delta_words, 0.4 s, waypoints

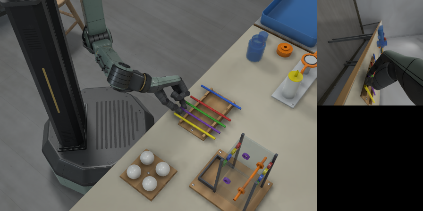R 71 1116 823, 55 71 -44, 67 -7 74, 0, tips 19 44 149, 22 67 151, 8 52 86, -13 48 76. Base. Camera 1903, -1 80 60, 100 1 0

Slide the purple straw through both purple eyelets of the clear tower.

R right 9 up 35 near 3 cw 3t500504499i500497499m500500500r500500499 B500500500
